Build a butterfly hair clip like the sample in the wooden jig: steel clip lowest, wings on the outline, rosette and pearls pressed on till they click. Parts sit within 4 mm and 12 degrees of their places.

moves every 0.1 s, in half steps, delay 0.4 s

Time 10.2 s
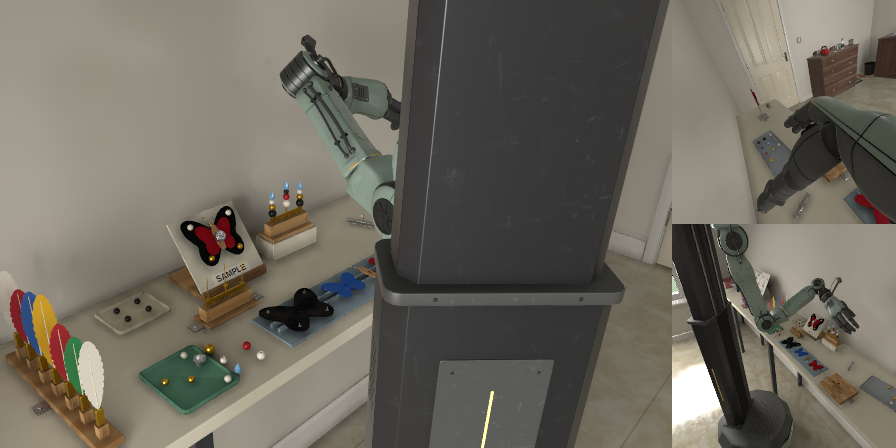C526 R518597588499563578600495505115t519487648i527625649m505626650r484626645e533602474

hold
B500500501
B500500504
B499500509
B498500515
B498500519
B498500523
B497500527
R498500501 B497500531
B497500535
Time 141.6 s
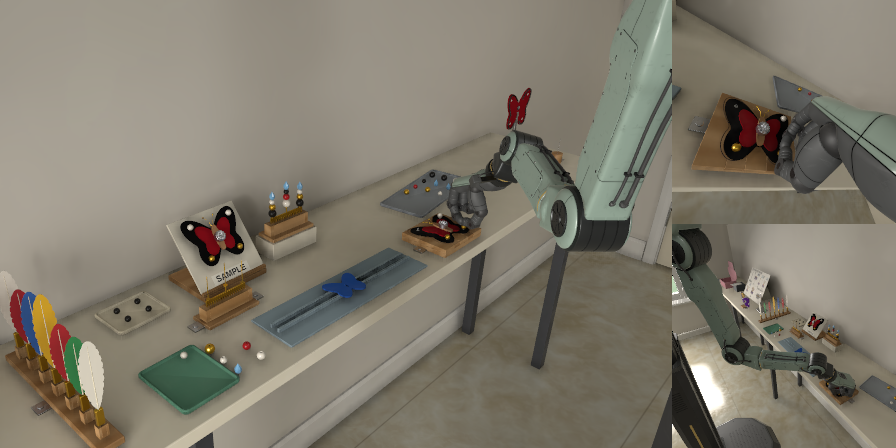C526 R581663582499600501459498591000t522549626i527562628m508552581r487549573e601602470

Rm500501499r499501498
Rr499501499
R500530493t502512496i501489495
R498494490t501506499i500495498m500500504r500499503
R489460484t500496502i498505501m500498509r501499506
R469442473t500490502i498512501m500499508r501496509
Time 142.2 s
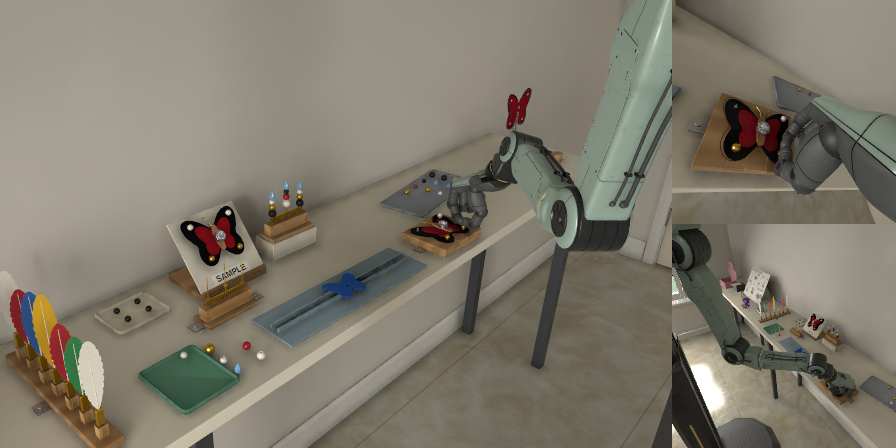C526 R581663582499600502459498591000t522549625i527562628m508553576r487551568e601602470

R449450452501502502500i498510501r500498508
R432474435501504504500m500500503r500499506
R421490429501504504500m500500503
R418498428501502504500
R418500428502502506500m500500503
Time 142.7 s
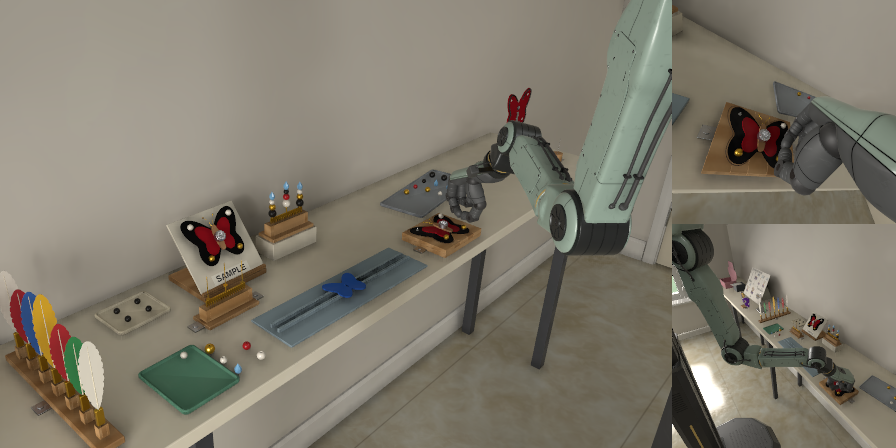C526 R578656579500600500459500591000t522545627i525567629m508552584r487549574e601603467

R419502427502504506500
R418502425499504506500
R417500427499504506500
R418502428501502504500
R421502429501502504500
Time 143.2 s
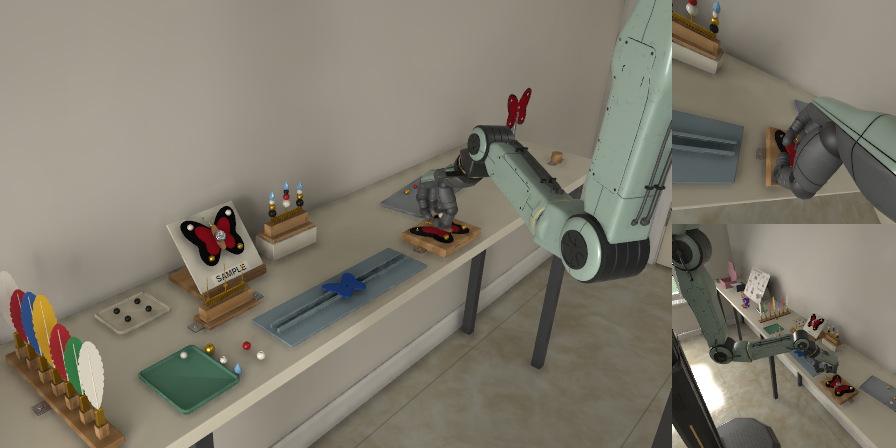C526 R556652560496600502462497593005t522539628i524573630m508552588r487548580e601605451

R419502427500504507500
R419500427
R419500427499502506500
R418500428499504506500
R418502428501504504500
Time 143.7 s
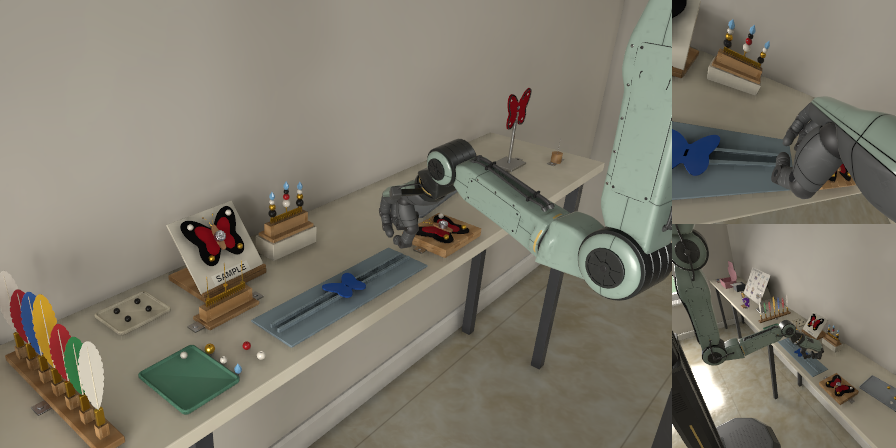C526 R534652540493600504466494594005t522539628i524573630m508552589r487548580e605604443

R418502428501502504500
R419500427499502506500
R418500428499504506500
R418502428499504506500
R418500428499502506500
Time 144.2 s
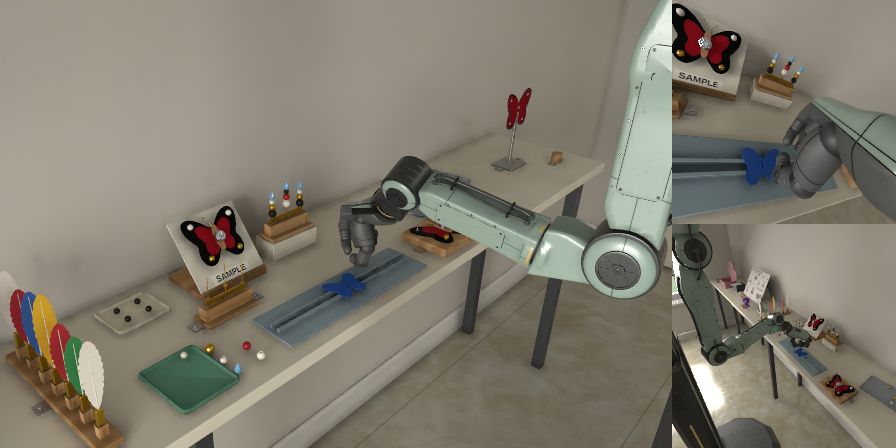C526 R511652520489599506470491595005t522539628i524573630m508552589r487548580e605604446

R419500427501502504500
R419500427501502504500
R418500428499504506500
R418500428
R419500427501502504500
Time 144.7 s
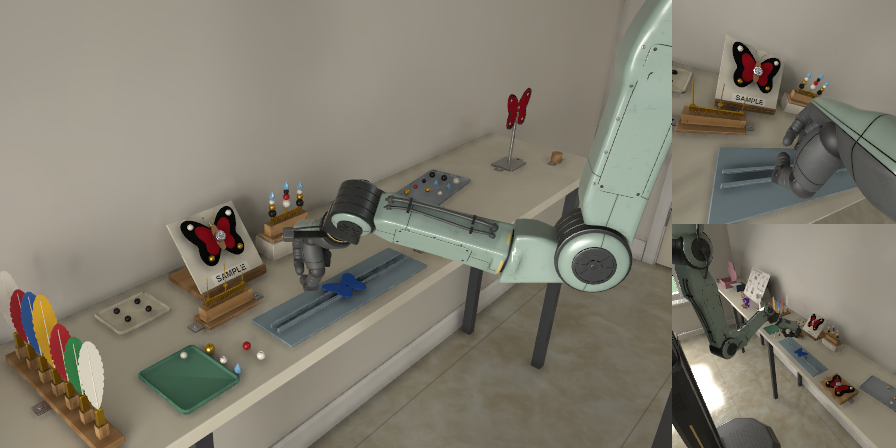C526 R488652500484599507474489596005t522539628i524573630m508552589r487548580e593604450

R419500427501504504500
R421504429501504504500
R429512437501502504500
R442522448501502504500
R458532461
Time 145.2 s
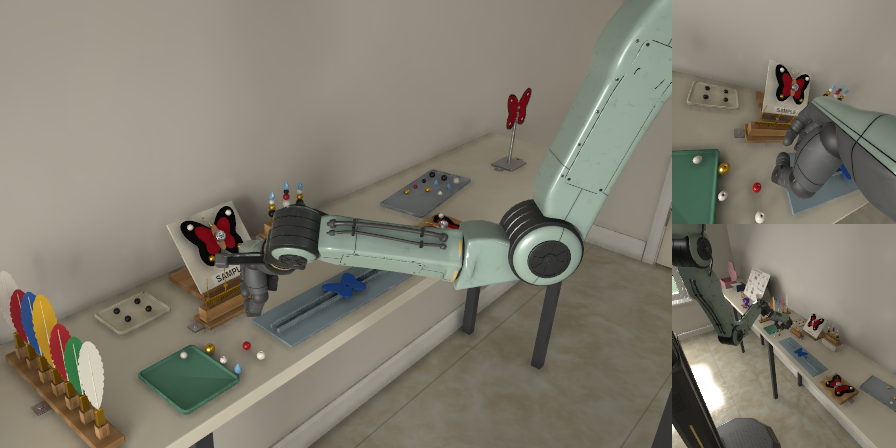C526 R465652480481598509478487597005t522539628i524573630m508552589r487548580e573600447

R474536477498500501500
R490532490
R499522498
hold
R501502502
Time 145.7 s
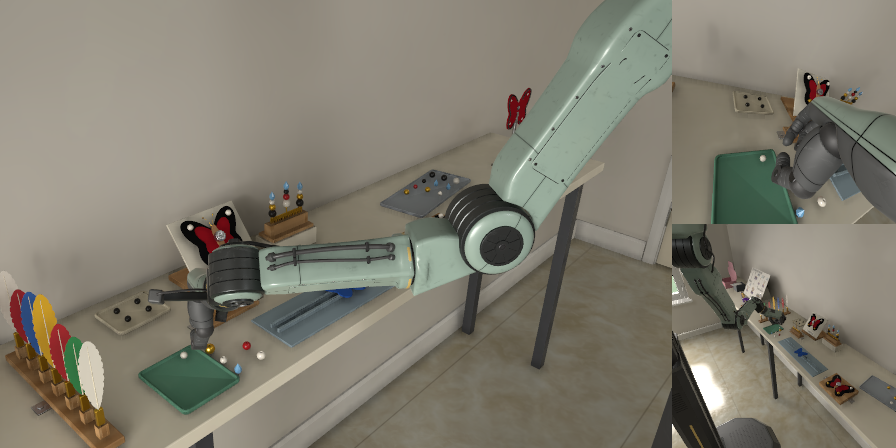C526 R447657464478597511481484597005t522539628i524573630m508552589r487548580e554592441

hold
hold
R492510506
R485518510
R482522510
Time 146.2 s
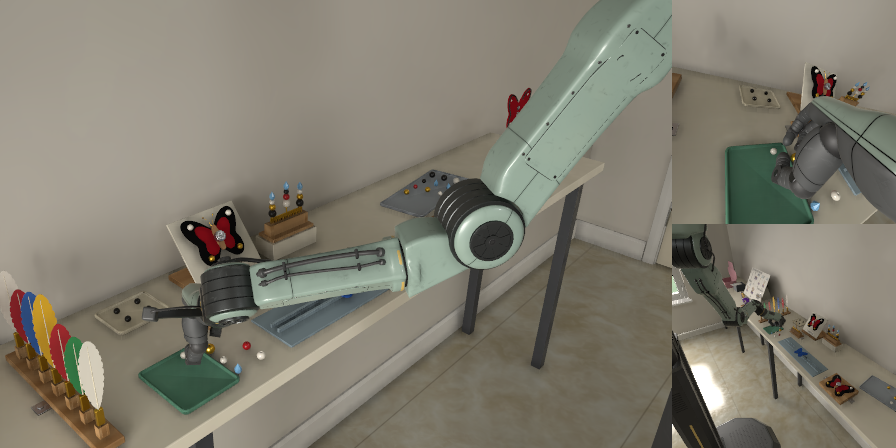C526 R445662463478597510481485597005t522539628i524573630m508552589r487548580e551590440

R486522508
R493520505
R498516501
R502508499
Rt500500501
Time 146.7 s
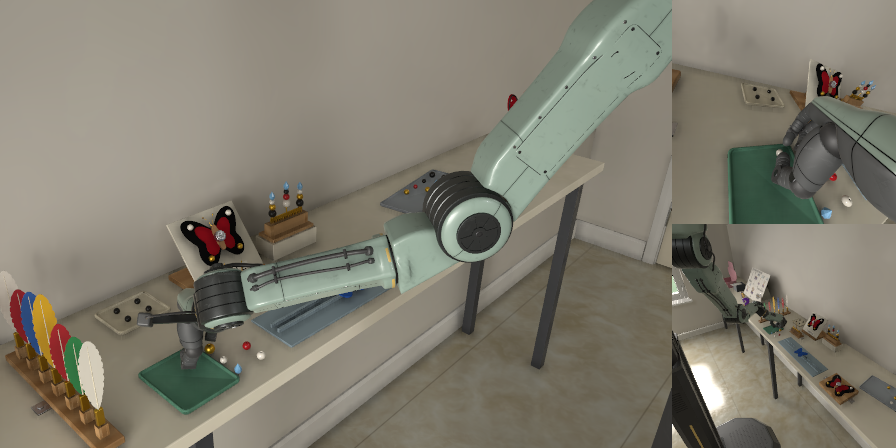C526 R442666465478597510481485597005t522539628i524573630m508552589r487548580e547588440

hold
hold
Rt500502501i500497500
Rt500504501i500495501
hold
Rt500504500i501495500
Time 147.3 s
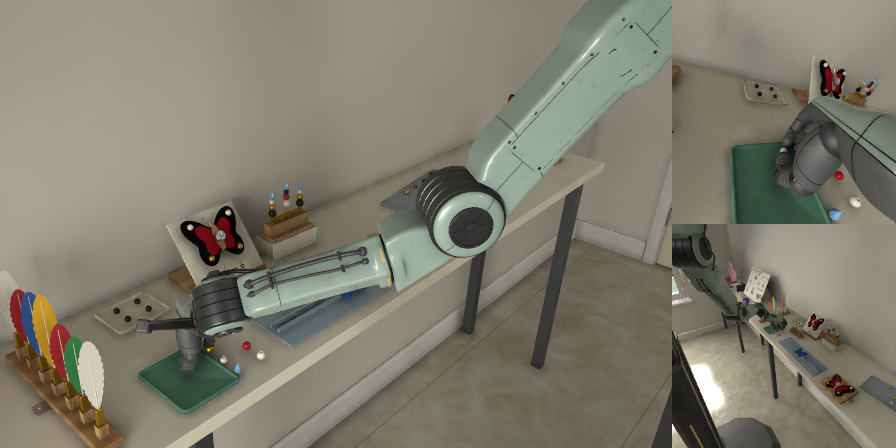C526 R442669465478597510481485597004t522540628i524573630m508552589r487548580e544586440

Rt500499500i500499499
Rt500500499i500498498m500500499r500500499
Rt500501499i500497498m500500497r500500497
Rm500500496r500500496
Rm500500496r500500496
Rm500500496r500501497
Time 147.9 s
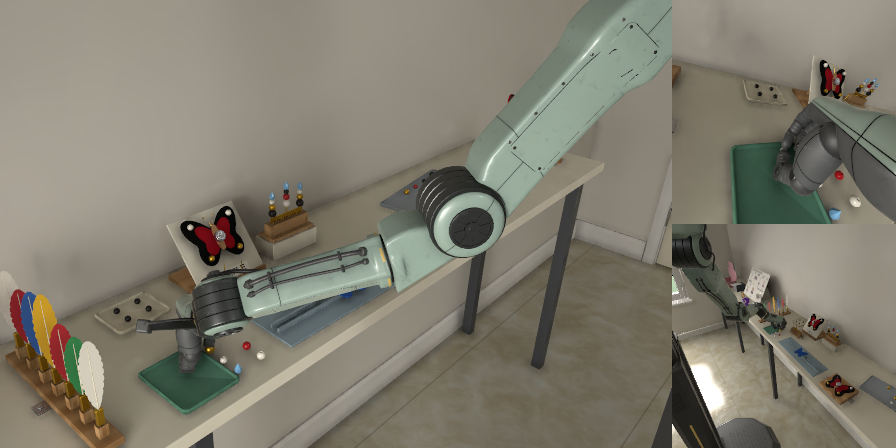C526 R442669465478597510481485597000t522543629i524568631m508552589r487548580e544586440

Rm500500497r500501497
Rm500501497r500501498
hold
R500498500
R500490500
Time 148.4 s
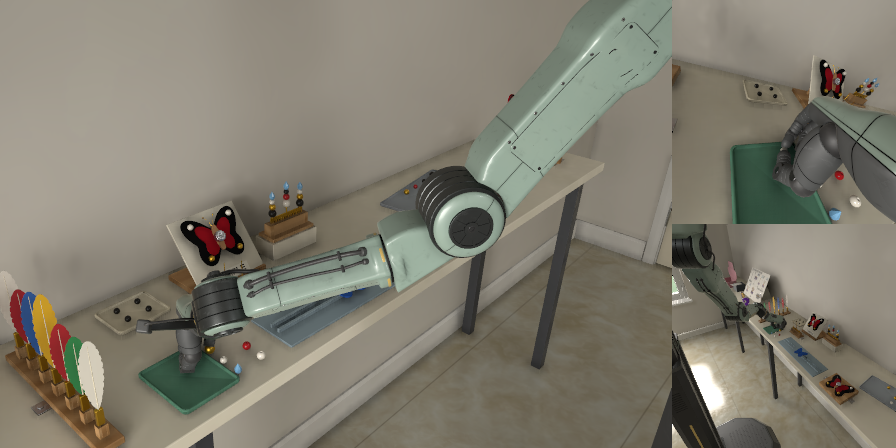C526 R442669465478597510481485597000t522543628i525568630m508552584r487548575e544586440

R500470500
R501448502i500498500
R503436505
R506430508t500502499m500500501
R514430512
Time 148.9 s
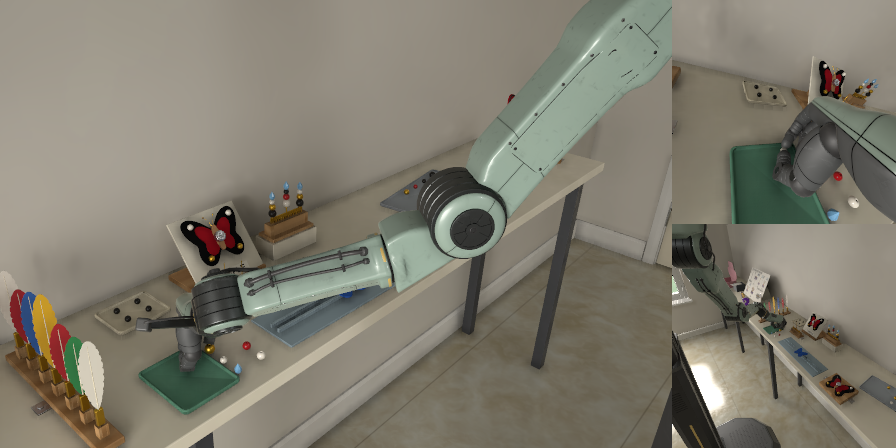C526 R442668465478597510481485597000t522543628i525568630m508553581r487549573e544587440

R521430522500498500500t501503499
R534440537500496500500
R551450555500494500500
R564466567500492500500i500497499
R572486574500490500500m500500499
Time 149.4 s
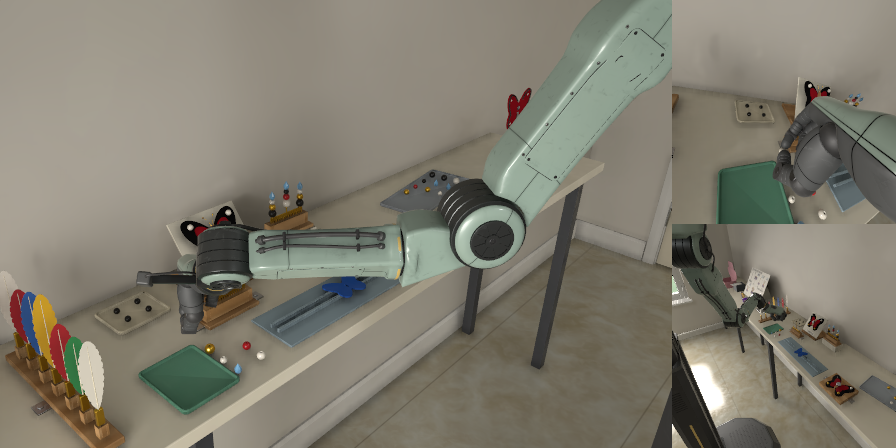C526 R444649467477597510481485597000t522543628i525567631m508553582r487549573e552591442

R574498578502492499500
R574502578502492499500
R573502576500492500500
R573502576500492500500
R573500576501492502500
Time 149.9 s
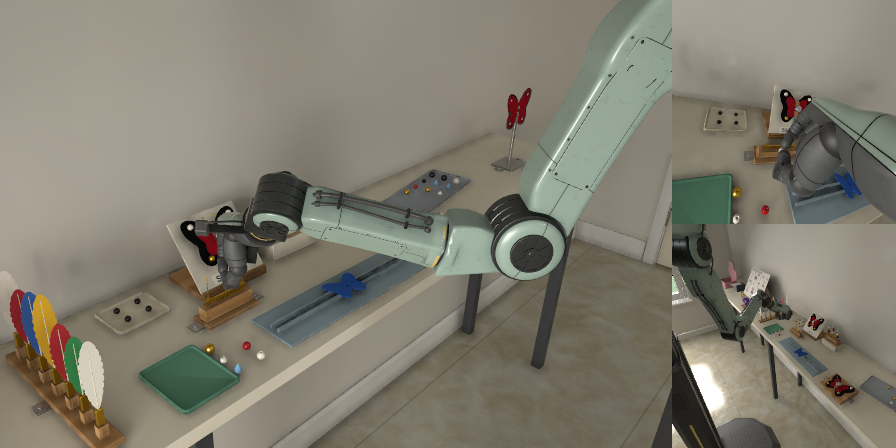C526 R460639484477597508473486595000t522543628i524567631m508553582r487549573e569599448

R573500576503492500500
R574500575502492499500
R574500575500492500500
R573502576500492500500
R573502576502492499500
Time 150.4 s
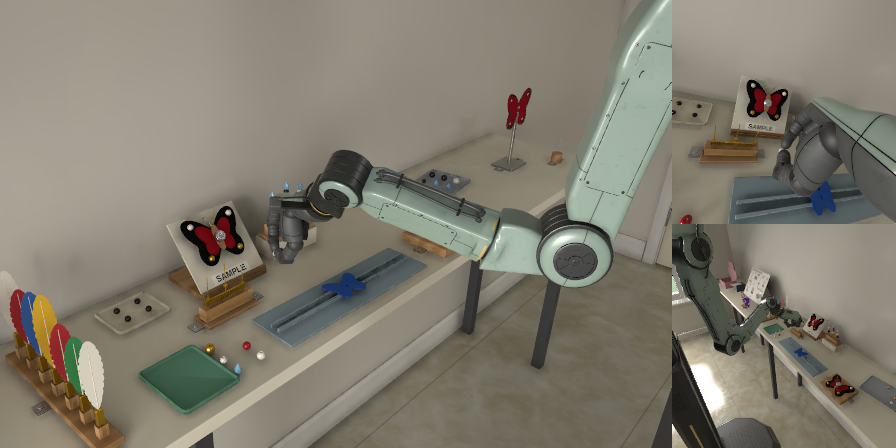C526 R480639504476597506465486593000t522543628i524567631m508553581r487549573e589604451

R572500574503494500500
R573500576503494500500
R573500576502492499500
R573500576500492500500
R573500576500492500500
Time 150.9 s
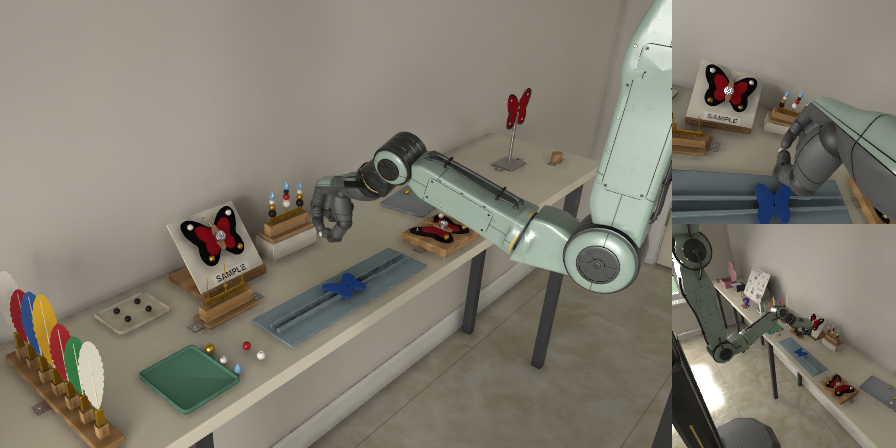C526 R499639523476597504458486590000t522543628i524567631m508553581r487549573e600605449

R573500576502492499500
R572500574502492499500
R572500574502492499500
R573500576500492497500
R573504576500492497500
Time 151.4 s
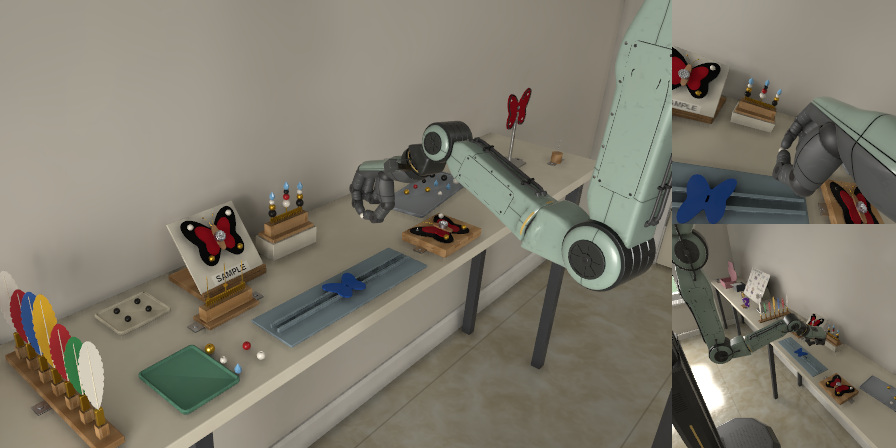C526 R521639546475597502451486586000t522543628i524567631m508553581r487549573e601605449

R571514573502492499500
R567530568500492500500
R553546555500494500500
R538558540
R522562521
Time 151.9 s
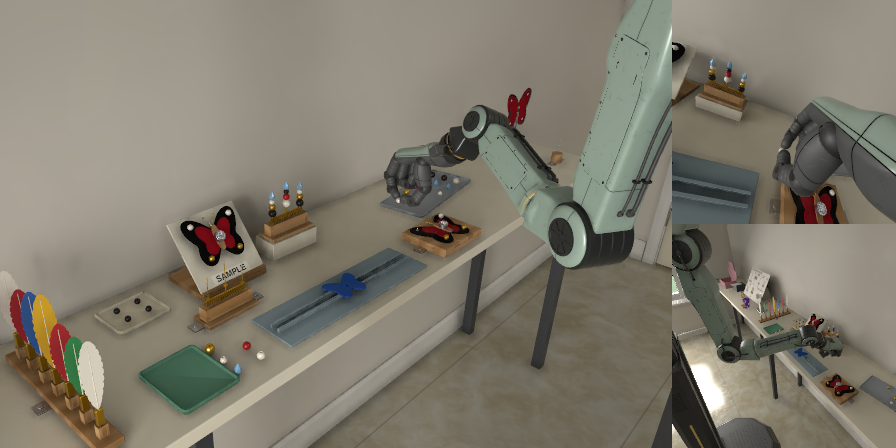C526 R542640566475597500444485581000t523543628i524567631m508553581r487549573e598604461

R509556509500500497500
R502542503
R500530500
R502518499
hold
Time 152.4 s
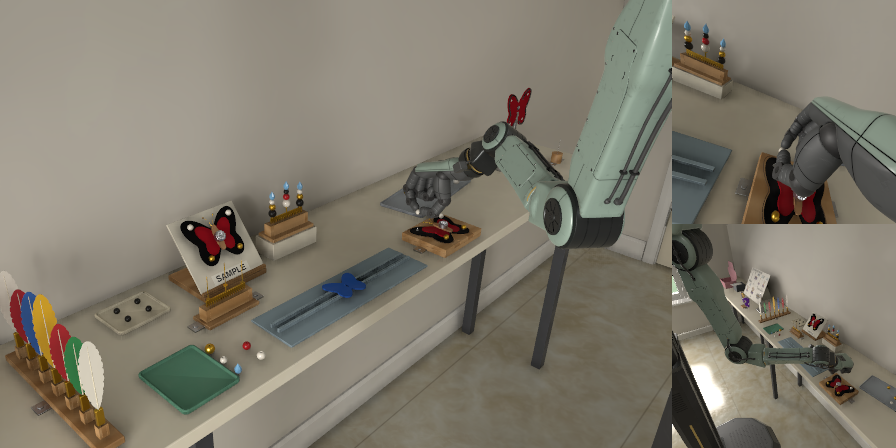C526 R553654577475597499441486579000t523543628i524567631m508553581r487549573e599602472

hold
R499500498
hold
hold
hold
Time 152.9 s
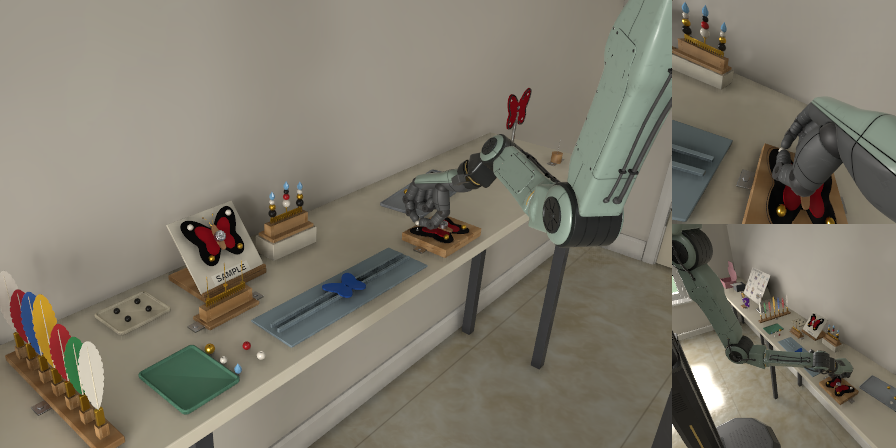C526 R553660578475597499440486579000t523543628i524567631m508553581r487549573e599601472

R501504502
R502508503503500500500
R501506504
R501504502
R500506500
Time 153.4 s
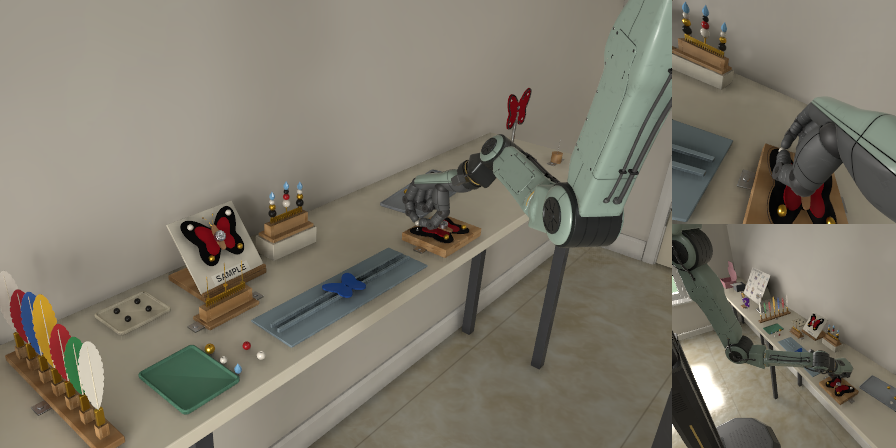C526 R553660578476597499440486579000t523543628i524567631m508553581r487549573e599601472

R500510500
R500510500
R500510500
hold
hold
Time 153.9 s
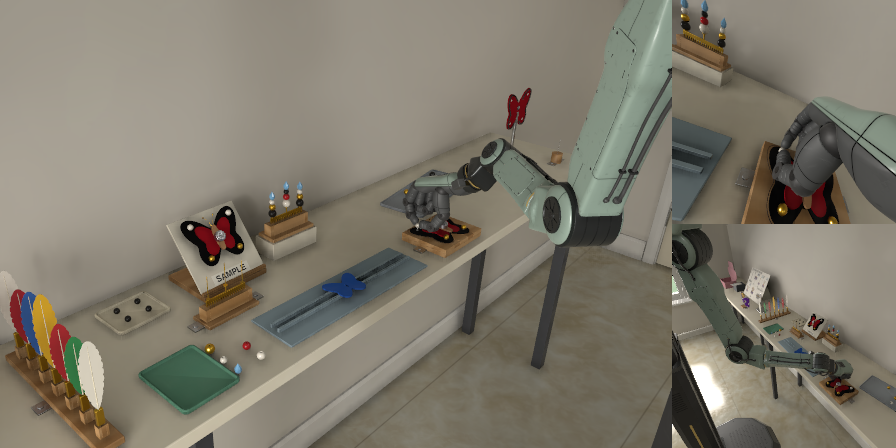C526 R553662578475597500440485579000t523543628i524567631m508553581r487549573e599601473

Rt500501500i500498499m500500501
Ri500499500
Rt500499500i500501500m500500499
Rm500500499
Rt500498500i500501500
Ri500502500
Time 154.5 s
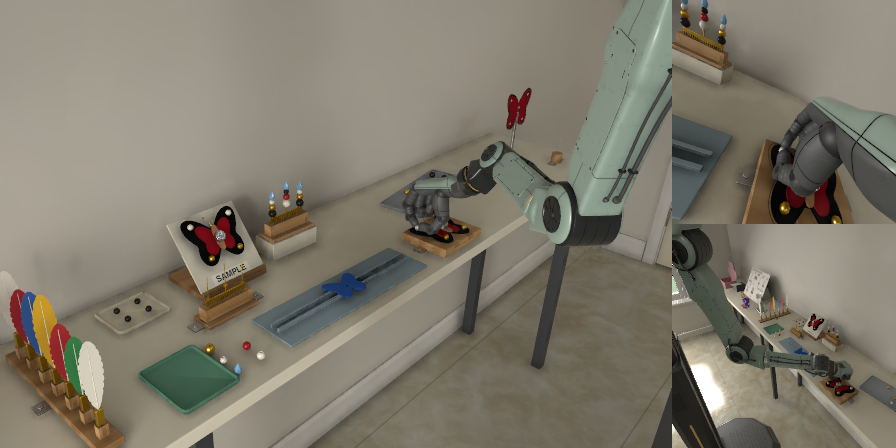C526 R553663578475597500440485579000t523543628i525567631m508553582r487549573e599601473

Rt500497500i499503500
Rt500498500i499503500
Rt500499500m500500502r500500501
Rt500501500i500502499m500499505r500499504
R500498500m500499506r500499505
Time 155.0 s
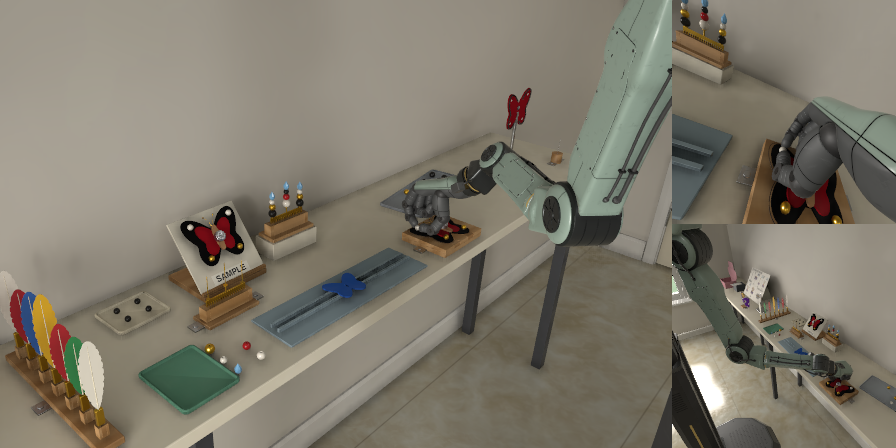C526 R553664578475597500440485579001t522541628i524569631m508553581r487549573e599601473

R500492500r500499505
R500486500499500498500m499500503r500500503
R497488500500500486500m499501502
R494492499500498473500m500501502r500500501
R493494497500498468500i500499500
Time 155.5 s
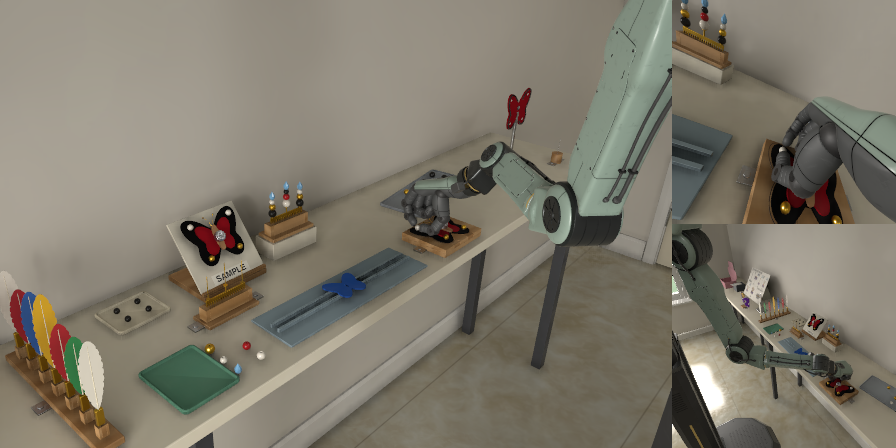C526 R553663578475597500440485579003t523540628i524572630m508552586r487548576e599601473

R493496497501498470500m500500501
R497500500501500480500
R500502500
R501502502500500500500
hold
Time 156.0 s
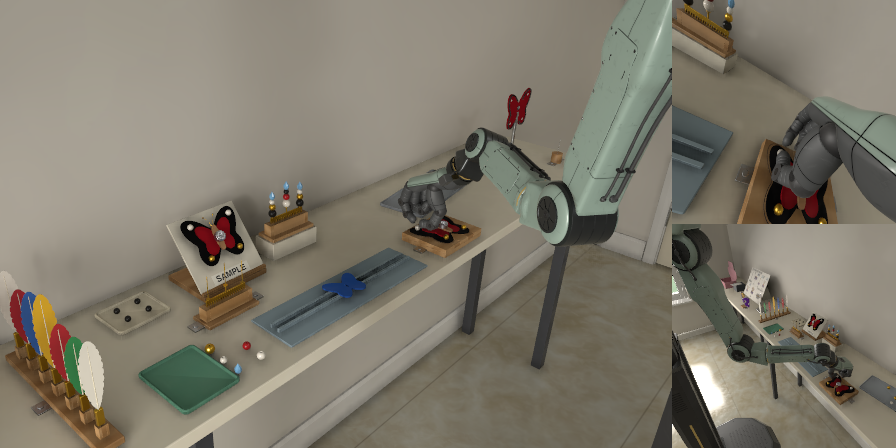C526 R553661578494600500438497578003t523541628i524572630m508553589r487548580e597601473

hold
hold
Rt499503500i500497500
Rt500504500i501495500
hold
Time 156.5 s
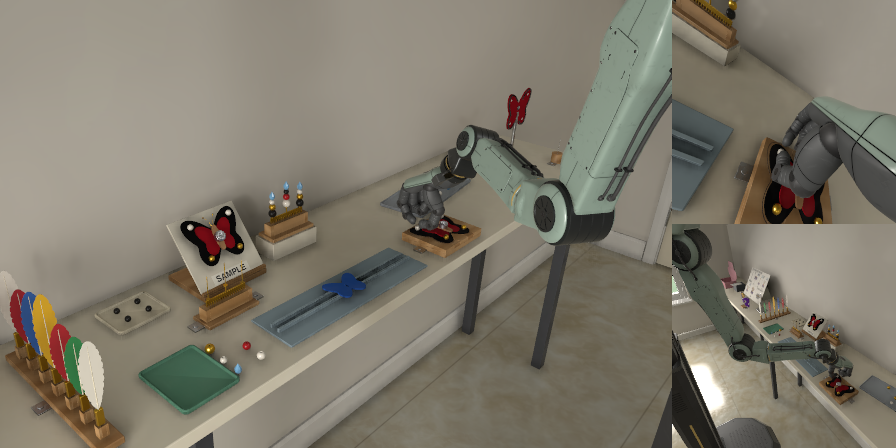C526 R554661578500600500438500578002t523541628i524572630m508552589r487548580e596601474

Rt500503500i500495500
Rt500503500i500495500
hold
Rt500503500i500497500
Rt500504500
R500502500t500499500i500499500
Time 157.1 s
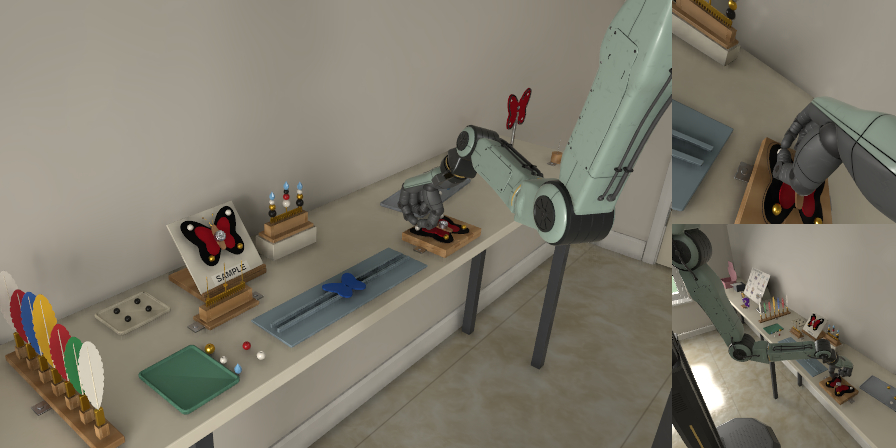C526 R553661578500600500438500578000t522545628i525566631m508552589r487548580e596601474

R500508500t500501499i500497498m500500498r500500498
R499514498t501504498i501494497m500500497r500500497
R500518497t501510496i502490495m500500496r500500496
R502522496t502514493i503486492m500500496r500500496
R502526496m500500496r500500497
R501530494t502512494m500500496r500500497
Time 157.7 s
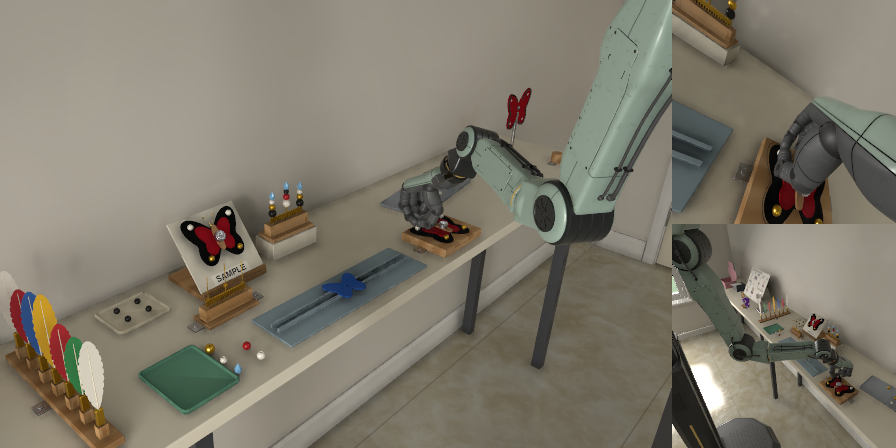C526 R553662578500600500438500578000t522547628i525563630m508552588r487548578e596601474

R501534494m500500496r500501497
R503538493m500500496r500501497
R503542493m500500496r500501497
R503546493r500501497
Rt502513496i502488495m500501498
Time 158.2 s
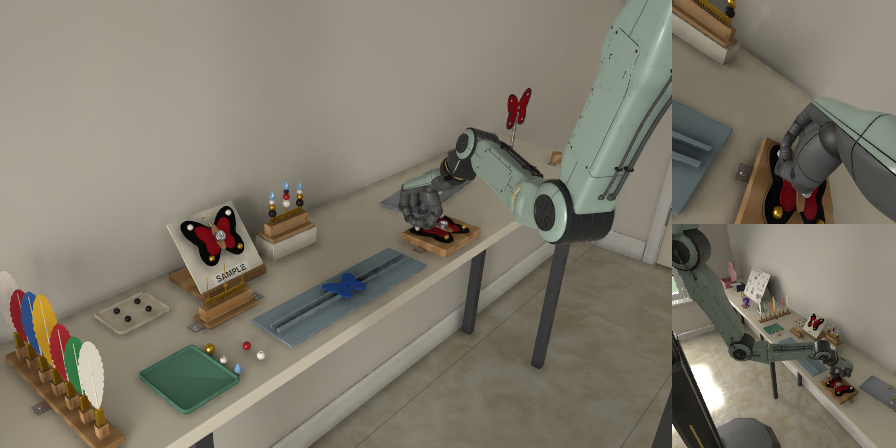C526 R553662579499600501438499578000t522549626i525562629m508553582r487548573e596601474

Rm500501498r500501498
Rr500502499
hold
R501524492t501510499i501491498m500500501r500500501
R501486492t499495507i498507506m500499506r500498505
R511456495t498475512i496524510m500498509r500497508
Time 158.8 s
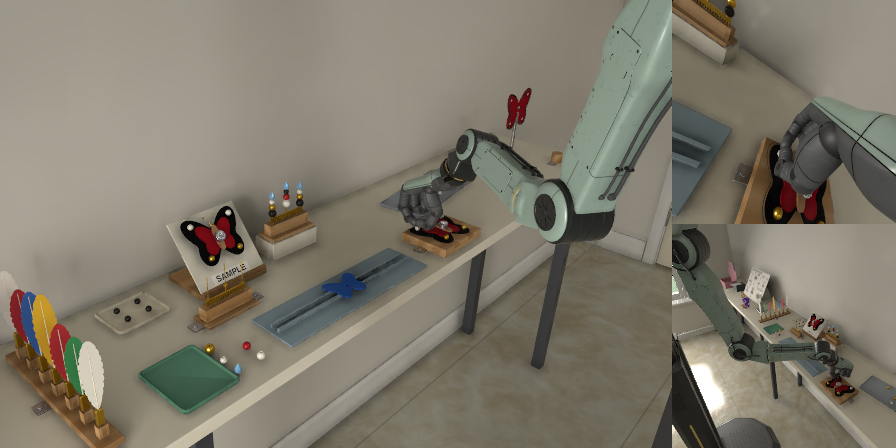C526 R553663579499600501438498578000t522548625i526562628m508554576r487550568e596601475

R523440501504502502500t497470510i495533509m500500507r500499507
R536448499512504506500t497476506i495525505m500501508r500499507
R547464497520508511500t497489502m500500506
R553474499524512513500t499496501
R562478501525514514500
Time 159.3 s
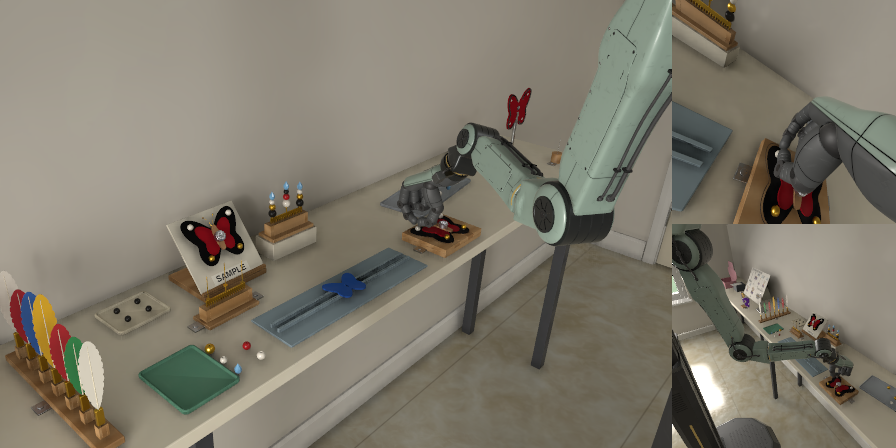C526 R554659578500600500438500578001t521541633i525571635m508552582r487549573e596601473

R567478502526514516500
R569478501526514516500t502500499
R569478501528514515500
R570480502528514515500
R568480503526514513500
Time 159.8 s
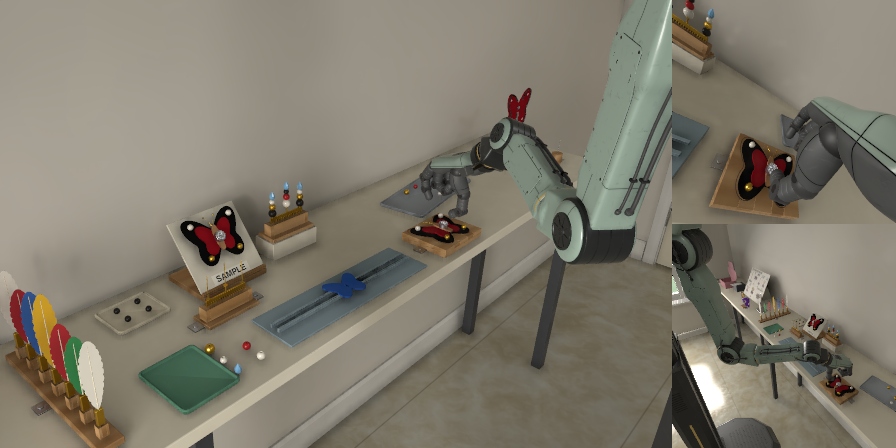C526 R567648579491598518446480582038t518517639i520596640m508552590r487548579e601604461

R567480502525514514500
R566482500525514514500
R563484502525514514500
R547488504519510509500
R523496501
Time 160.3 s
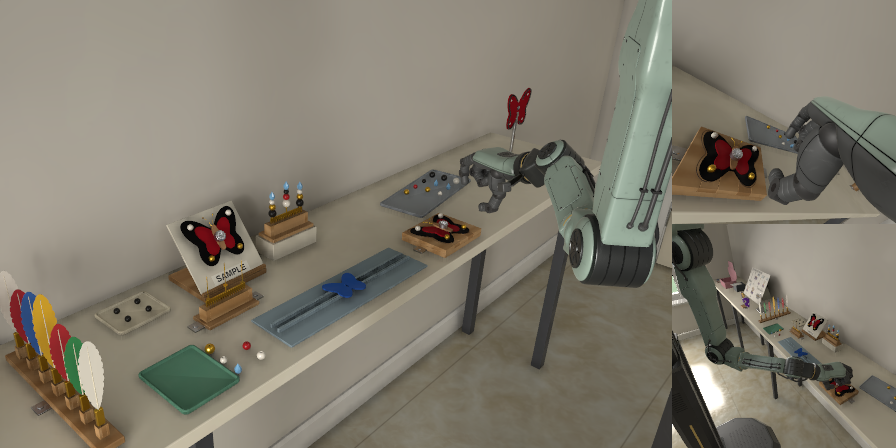C526 R583642580482589541459455580038t520517638i520596640m508552590r487548579e602605448

hold
R497500500500500500500
hold
R500500500
hold
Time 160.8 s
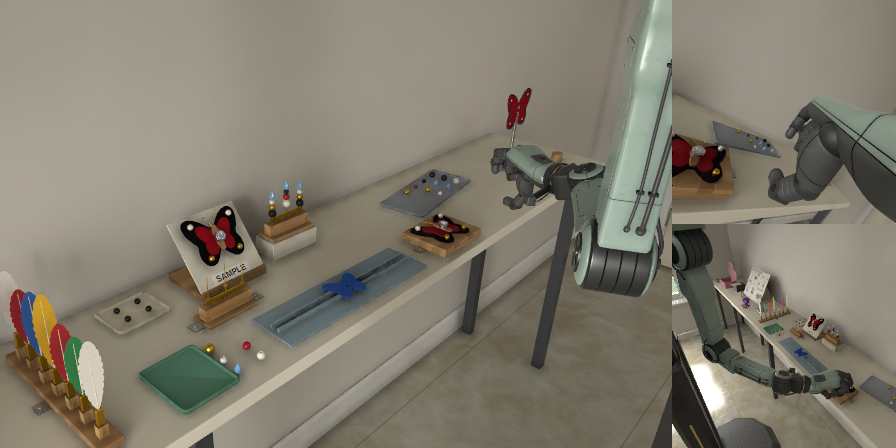C526 R599637581478577560473436572038t520517638i520596640m508552590r487548579e601604444

hold
hold
hold
hold
hold
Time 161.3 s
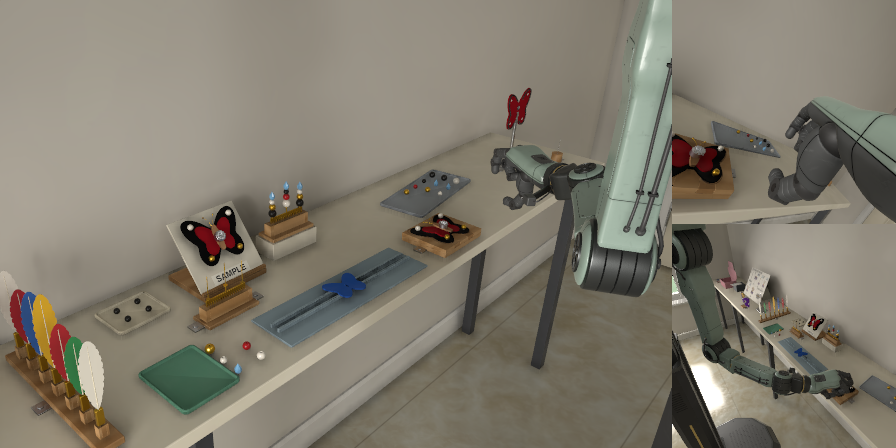C526 R599636581478577560473436572038t520517638i520596640m508552590r487548579e601604444

hold
hold
hold
hold
hold
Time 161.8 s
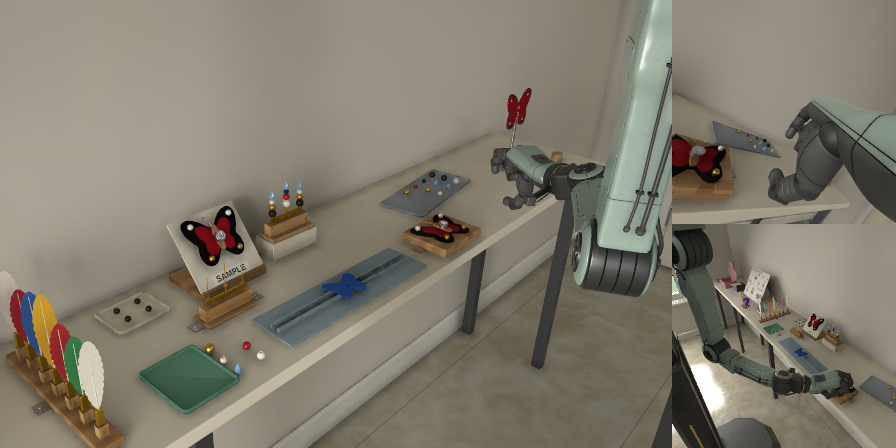C526 R599637581478577560473436572038t520517638i520596640m508552590r487548579e601604444

done
